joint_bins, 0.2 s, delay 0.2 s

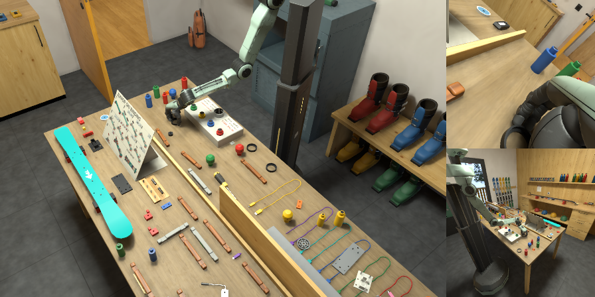R joints -63 16 67 -37 -75 81, 428 427 840, 0 0 -100, 98 -19 0, 50, tips 20 19 148, 31 85 150, 8 90 149, -13 48 73. Torso joints 812. Base. Camera -771 1651 2298, 40 -58 -71, -82 -57 0

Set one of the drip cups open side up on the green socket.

128 118 161 130 109 114 77 128 128 128 128 128 128 128 128 128 128 128 127 128 128 128 128
